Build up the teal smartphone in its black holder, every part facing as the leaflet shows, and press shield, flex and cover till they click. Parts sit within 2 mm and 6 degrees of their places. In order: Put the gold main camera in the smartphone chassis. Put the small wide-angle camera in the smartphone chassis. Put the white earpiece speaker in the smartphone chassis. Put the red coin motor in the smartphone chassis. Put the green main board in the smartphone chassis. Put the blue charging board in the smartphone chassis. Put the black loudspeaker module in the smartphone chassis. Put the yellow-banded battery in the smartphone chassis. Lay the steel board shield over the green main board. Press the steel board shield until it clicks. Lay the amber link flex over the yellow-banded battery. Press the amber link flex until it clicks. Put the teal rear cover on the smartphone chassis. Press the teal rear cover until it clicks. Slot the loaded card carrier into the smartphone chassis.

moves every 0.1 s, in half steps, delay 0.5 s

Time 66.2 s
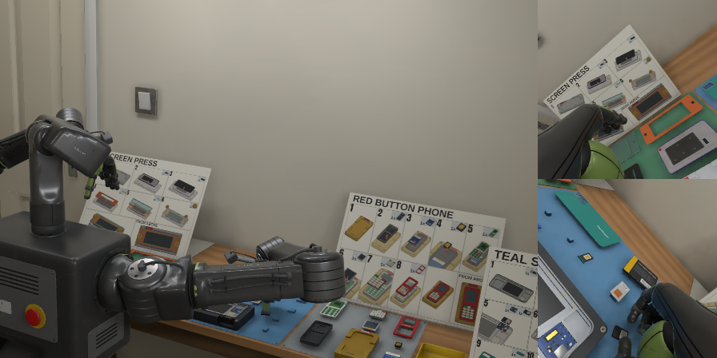C515 R510681613500600500511500599009t517530606i518564607m506543575r490540566l479539559e532615518 L392621660501600500460500409096t515512623i521394624m504394625r487393622l472396602e315608628

hold
Rt500504500i500495500
hold
Rt500504500i500495500
Ri501495500
Rt500499499i500498499m500500499r500500499
Rt501501498i501497498m500500497r500500497l500500498
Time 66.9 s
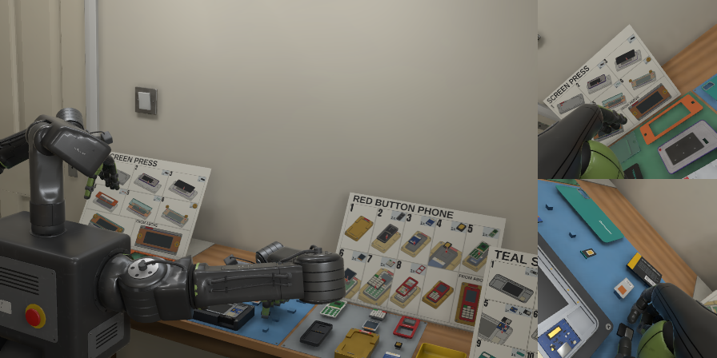C515 R510684613500600500511500599009t517530606i518564607m506543575r490540566l479539559e532616519 L392621660501600500460500409096t515512623i521394624m504394625r487393622l472396602e315608628

R498494499i500498498
R497486498t500504499i500497499m500500497r500500497l501500497e500488497
R493478495500504500500m500500497r500500497
R489472495503510500500m500500497r500500497l501501498
R483470493503514500500m500500497r500501498l500501498
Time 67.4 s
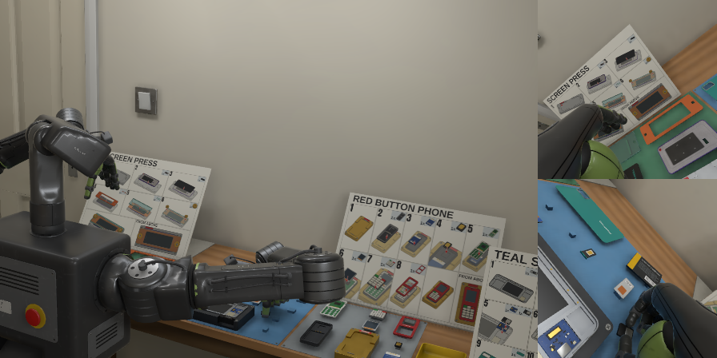C515 R510684613500600500511500599004t517532607i518559608m506543574r490540566l479539559e532616519 L392621660501600500460500409096t515512623i521394624m504394625r487393622l472396602e315608628

R474470491506518499500
R465472487506522499500
R459476485506526499500m500501499r500501498l500501499
R456484486506526499500
R458492487506522499500
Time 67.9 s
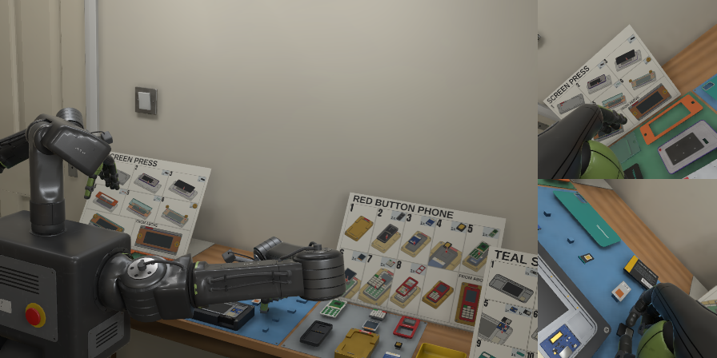C515 R509680612500600501515499599004t518533607i518559608m507543569r490540561l479539556e532614518 L392621660501600500460500409096t515512623i521394624m504394625r487393622l472396602e315608628

R467500488504518498500
R474508491501514498500
R485510494500508500500
hold
hold
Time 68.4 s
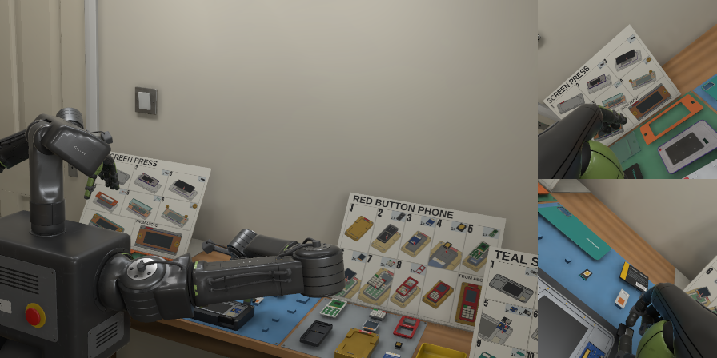C515 R500673610501600506536494593004t517533607i518559608m507544567r490541559l478541554e531612520 L392621660501600500460500409096t515512623i521394624m504394625r487393622l472396602e315608628

R500498497500500500500
hold
R498500499
R500504500502502501500
R501508498
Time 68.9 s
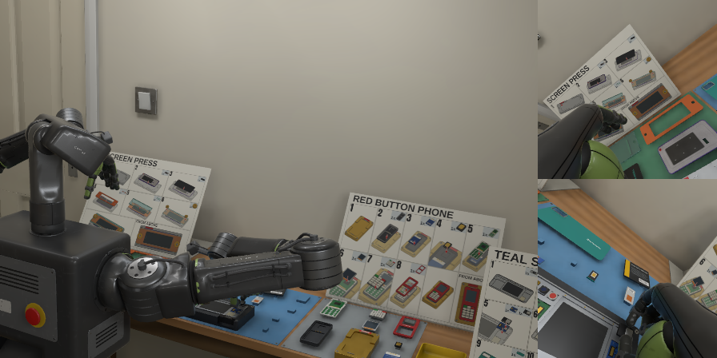C515 R494675608503600508545492589004t517533607i518559608m507544567r490541559l478541553e531612525 L392621660501600500460500409096t515512623i521394624m504394625r487393622l472396602e315608628

R501506498502500501500
R498504499
R500504497
hold
hold
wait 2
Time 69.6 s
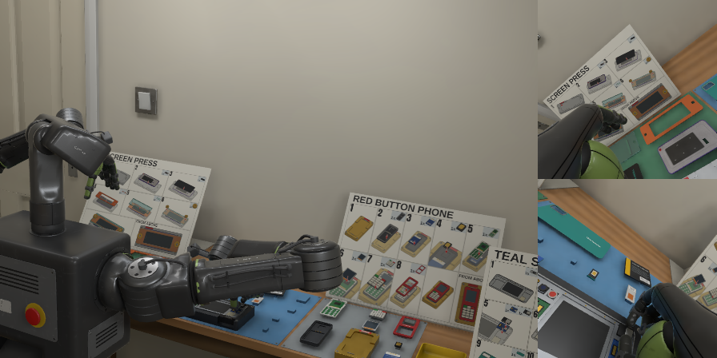C515 R495677608502600509546491588004t517533607i518559608m507544567r490541559l478541553e531613525 L392621660501600500460500409096t515512623i521394624m504394625r487393622l472396602e315608628

hold
hold
R500500497
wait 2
Rt500501499i500498499
Rt500500499i500500501
Rt500498500i500502500
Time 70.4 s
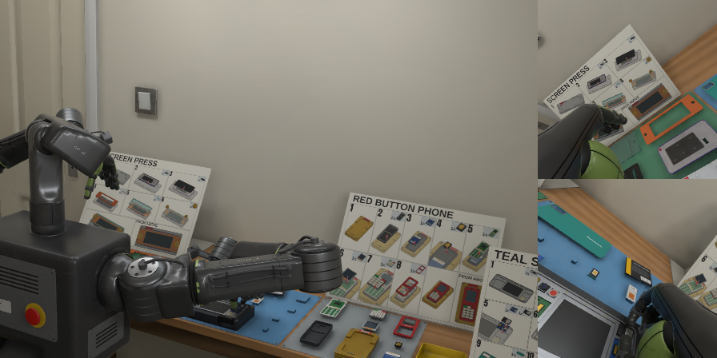C515 R495677608502600509546491588004t517533607i518559608m507544567r490541559l478541553e531613525 L392621660501600500460500409096t515512623i521394624m504394625r487393622l472396602e315608628

Rt500496501i500503500
Rt500498500
hold
R501496498i499502501
R501488498
R500482500497502500500
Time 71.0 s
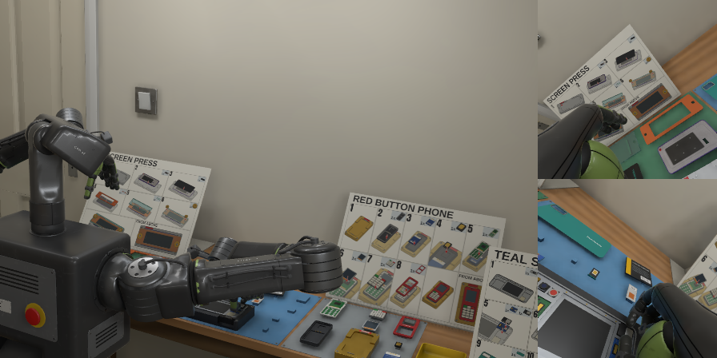C515 R495677608502600509546491588005t517532606i518560608m507544567r490541559l478541553e531614525 L392621660501600500460500409096t515512623i521394624m504394625r487393622l472396602e315608628

R497476500493500503500m500499503r500500502l500499502e495476504
R497470500490500503500i500500499m500499505r500499505l500498503e494472505
R500468500489500502500m500500506l500498503
R500474500490500503500r500499504l501499503
R500488500494500501500
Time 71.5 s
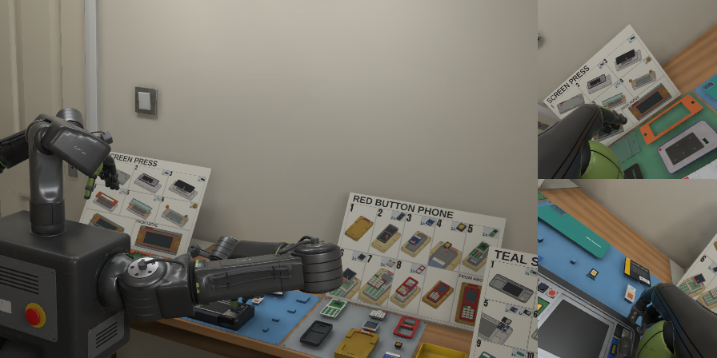C515 R495676608502600509546491588009t517530606i518563608m507544567r490541559l478541553e531613525 L392621660501600500460500409096t515512623i521394624m504394625r487393622l472396602e315608628

R498496499m500500501r500500502l500500502
hold
Rl500500501
Rt500499501i500501502m500500501
Rt501494508i499510511m499501512
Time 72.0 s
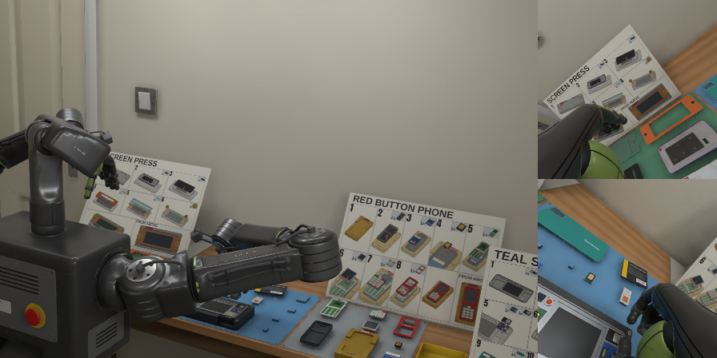C515 R495670608499600501547500588009t517530606i518563608m507544573r490540564l478539557e530608526 L392621660501600500460500409096t515512623i521394624m504394625r487393622l472396602e315608628

Rt501478517i501524517m498513534
Rt500469516i504535513m499543547
Rt498468507i504527504m501557535
Ri505512499m502545514
Rt498489498i503506498m501524501
Ri502504499
hold
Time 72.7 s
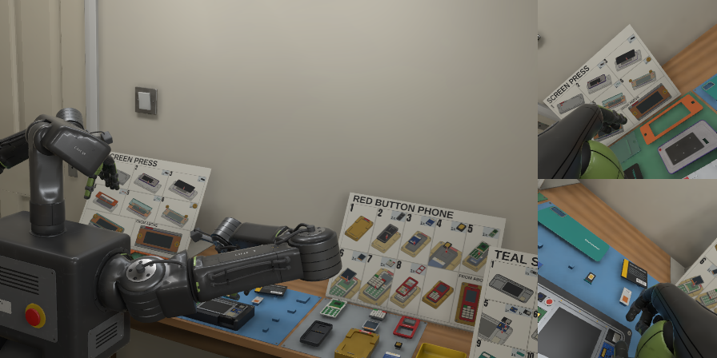C515 R495670608500600500546500589017t518526612i517571616m506543582r490540566l479539559e530607526 L392621660501600500460500409096t515512623i521394624m504394625r487393622l472396602e315608628

hold
hold
hold
R507496510500498500500t499509501i500494501m500495500
R516494526500496500500t499516501i500484501m500487500
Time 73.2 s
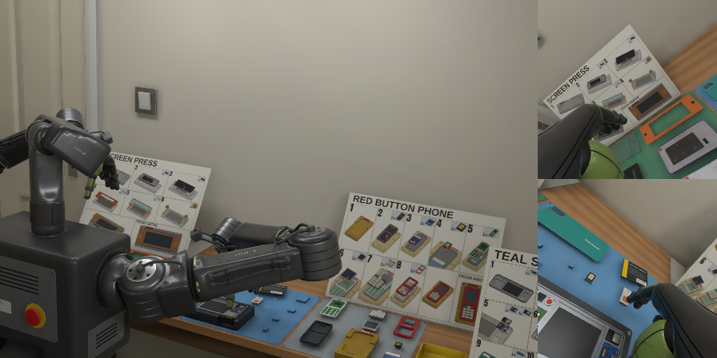C515 R495670608500600500546500589096t516488623i523605624m506606625r490540566l479539559e530607526 L392621660501600500460500409096t515512623i521394624m504394625r487393622l472396602e315608628

R524496539500492500500t500509501m500487500
R530500548500490500500t500507500i500495500m500495500
R537502558502488501500t500502500i500499500
R541504566503486500500t500507500i500497500m500498500r500500499l500500499
R541508566503486500500t500501500i500498500m500496500r499500500l500500501
R540508565503486500500l500500501e490500537
R536508560501488498500r500500501
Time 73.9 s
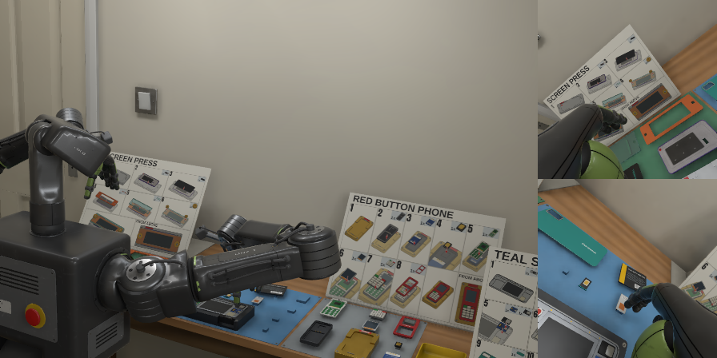C515 R498669613500600499543501590078t515500624i523592625m506595625r490540566l479539559e529607528 L392621660501600500460500409096t515512623i521394624m504394625r487393622l472396602e315608628

R532508552501490498500
R527508544502492501500
R522506538502492501500
R516506529501494498500
R513508519501496498500
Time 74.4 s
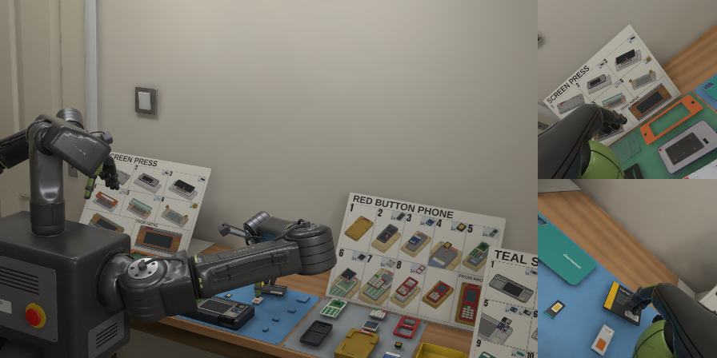C515 R509672631499600500532501595072t515504624i523590625m506591625r490540566l478539560e528609537 L392621660501600500460500409096t515512623i521394624m504394625r487393622l472396602e315608628

R506504509
hold
hold
R501498498
R501500498
